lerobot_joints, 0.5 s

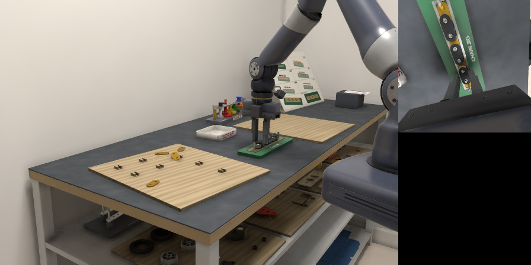R joints -2 47 89 0 44 73, 519 14 44, 0 0 -100, -95 -33 0, 24. Torso joints 501. Base. Camera -371 875 381, 79 -56 -25, -57 -82 1
{"j1.pos": -1.7, "j2.pos": 46.6, "j3.pos": 89.1, "j4.pos": 0.0, "j5.pos": 44.1, "j6.pos": 72.6, "grip.pos": 22, "t1.pos": 501.4, "forward.pos": 0.0, "left.pos": 0.0, "turn_left.pos": 0.0}

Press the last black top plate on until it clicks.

{"j1.pos": -1.5, "j2.pos": 45.5, "j3.pos": 89.0, "j4.pos": 0.0, "j5.pos": 45.3, "j6.pos": 72.4, "grip.pos": 22, "t1.pos": 501.4, "forward.pos": -0.1, "left.pos": 0.1, "turn_left.pos": 0.0}
